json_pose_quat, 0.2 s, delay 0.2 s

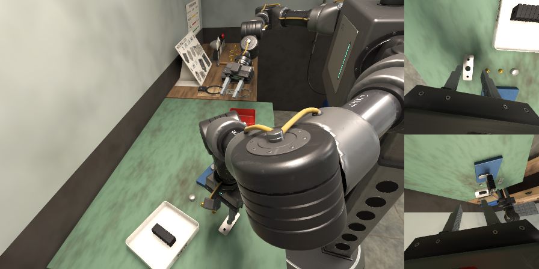R 471 -11 236, 23 73 -64, -95 30 0, 45. L 385 408 81, 4 6 -100, 89 -46 1, 45. Camera 299 743 640, 29 -73 -62, -94 -32 -7
{"right": {"position": [0.471, -0.011, 0.236], "rotation": [0.342, -0.535, 0.732, 0.249], "gripper": 0.045}, "left": {"position": [0.385, 0.408, 0.081], "rotation": [0.016, -0.853, -0.520, -0.034], "gripper": 0.045}}

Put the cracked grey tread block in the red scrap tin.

{"right": {"position": [0.471, -0.010, 0.236]}, "left": {"position": [0.432, 0.451, 0.089], "rotation": [0.038, -0.950, -0.272, -0.150]}}
